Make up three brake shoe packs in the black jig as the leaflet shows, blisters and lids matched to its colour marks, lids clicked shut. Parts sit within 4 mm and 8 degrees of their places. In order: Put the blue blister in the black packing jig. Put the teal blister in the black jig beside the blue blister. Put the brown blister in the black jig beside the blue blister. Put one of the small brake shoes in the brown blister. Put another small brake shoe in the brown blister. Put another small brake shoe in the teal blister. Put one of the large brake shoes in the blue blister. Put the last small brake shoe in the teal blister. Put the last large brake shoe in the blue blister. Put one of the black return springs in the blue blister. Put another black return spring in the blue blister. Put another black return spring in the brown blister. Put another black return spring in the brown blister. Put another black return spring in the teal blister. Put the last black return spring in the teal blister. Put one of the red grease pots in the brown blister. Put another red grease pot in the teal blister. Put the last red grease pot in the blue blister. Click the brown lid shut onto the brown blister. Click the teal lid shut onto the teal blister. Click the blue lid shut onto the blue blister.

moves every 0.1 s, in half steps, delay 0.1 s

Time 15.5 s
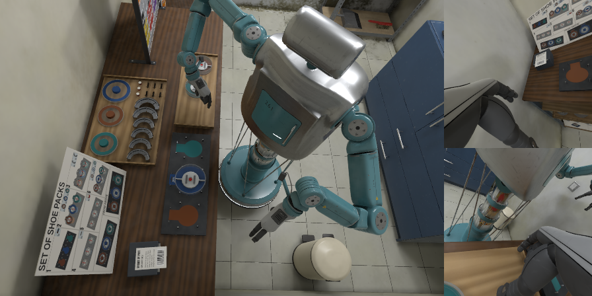C565 R503771442500600500563499422050t515502624i515592626m506543574e507678506 L558726284500600500573500568096t515512623i521394624m504394625e641709285

R465516614501504502500
R468516607503504500500
R474512580500504500500
R484508551
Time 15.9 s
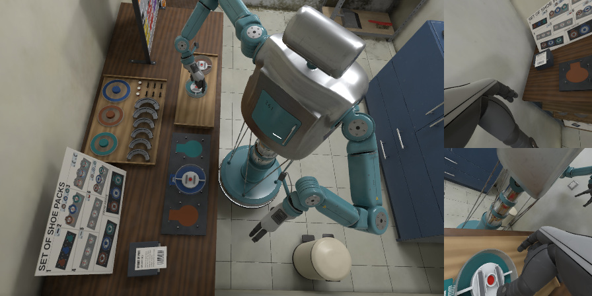C565 R496775465500600500560500420050t515502624i515592626m506543574e518677512 L558726284500600500573500568096t515512623i521394624m504394625e641709286

R493504523
R498502507503500500500
hold
hold
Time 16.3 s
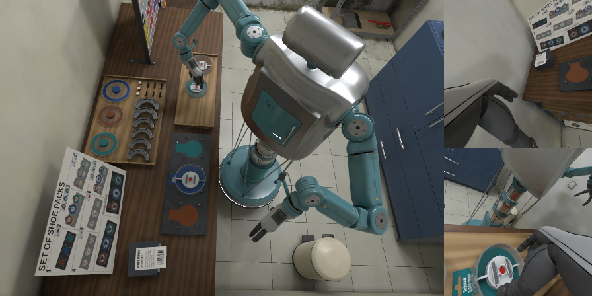C565 R494775470500600500560500420050t515502624i515592626m506543574e519678512 L558726284500600500573500568096t515512623i521394624m504394625e641709286

R500514500
R500528500
R500538500
R502542499
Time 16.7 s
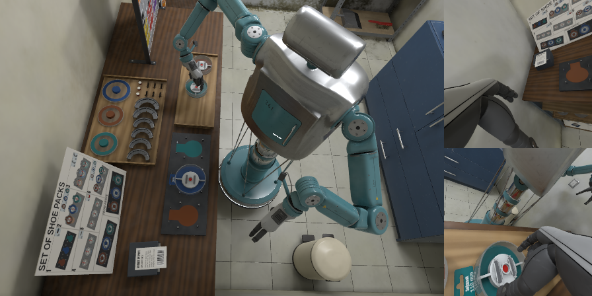C565 R495779470500600500560500420050t515502624i515592626m506543574e517679511 L558726284500600500573500568096t515512623i521394624m504394625e641709286

R500538500
R500530500
R500518500
hold
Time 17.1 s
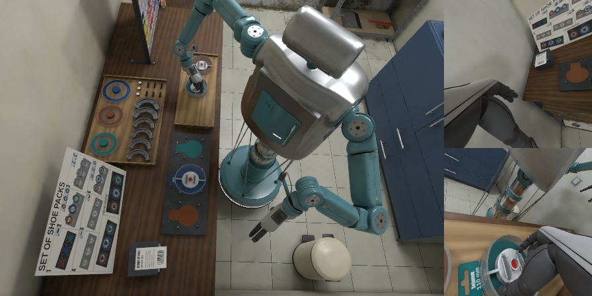C565 R495787470500600500560500420050t515502624i515592626m506543574e512682508 L558726284500600500573500568096t515512623i521394624m504394625e641709286

hold
R501500502t500503500i500499500
Rt500507500i500494500m500500497
Rt500510500i500492500
Rt500509500i500491500m500500497
Rt500509500i500491500m500500497
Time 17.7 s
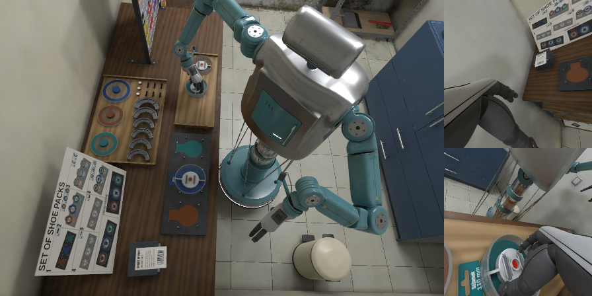C565 R495787470500600500560500420043t515508624i515588626m506543572e512682508 L558726284500600500573500568096t515512623i521394624m504394625e641709286

Rt501509500i501491500m500500497
Rm500500497
R500498500m500500497
R500484500t500509499m500500497
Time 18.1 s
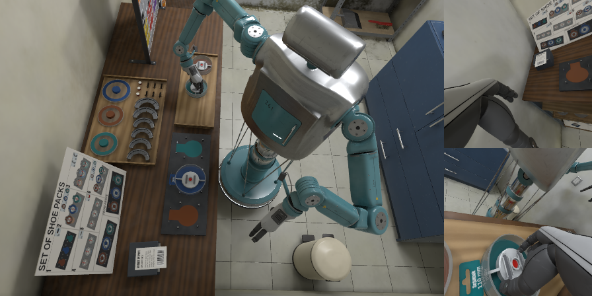C565 R495787470500600500560500420039t515510625i515585626m506543569e512682509 L558726284500600500573500568096t515512623i521394624m504394625e641709286

R499464496m500500497
R499442480500492500500
R499428457500480500500i500491500m500501497
R498446420500460500500
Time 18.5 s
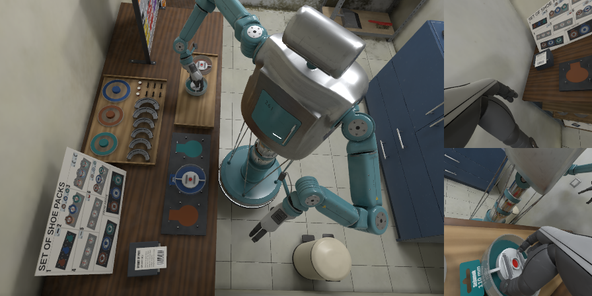C565 R495780468500600500562500421038t515511624i515585626m506543565e515679511 L558726284500600500573500568096t515512623i521394624m504394625e641709286

R497472390500444500500
R494486377500436500500
R496490376500436500500
R497494374499436498500
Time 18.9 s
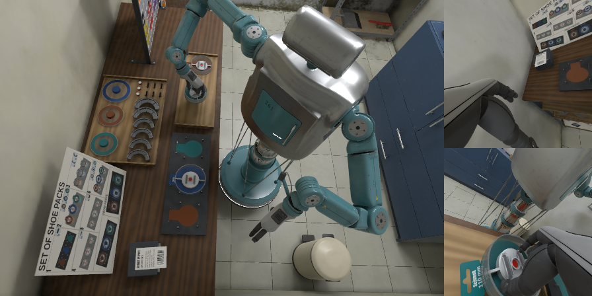C565 R494771444500600500589500455038t515511624i515584626m506544563e497682497 L558726284500600500573500568096t515512623i521394624m504394625e641709286

R497496374499436498500
R496498376500438500500e412522363
R496502376500438500500e426518349
R496504376498438501500e445518337
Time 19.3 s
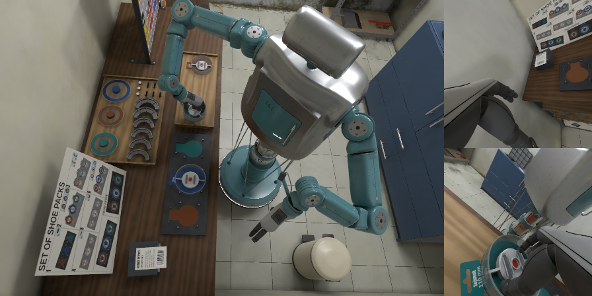C565 R494771420500600500600500495038t515511624i515584626m506544563e481686477 L558726284500600500573500568096t515512623i521394624m504394625e641709285

R497508374498438501500
R498510379498438501500
R499510389500442500500
R500506416500458500500
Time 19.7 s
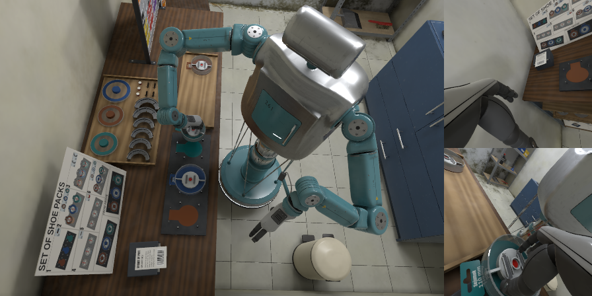C565 R493772394500600500591500540038t515511624i515584626m506544563e474691442 L558726284500600500573500568096t515512623i521394624m504394625e641709286

R502504448498474501500
R501502476498488501500
hold
hold
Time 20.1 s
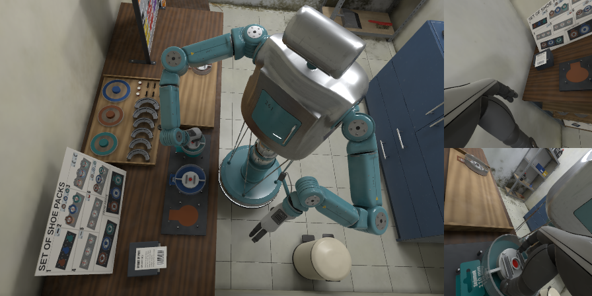C565 R493773381501600500580499560038t515511624i515584626m506544563e476694425 L558726284500600500573500568096t515512623i521394624m504394625e641709286

hold
R499520498504500502500
R498538497507498502500e510516471
R499544498506498501500
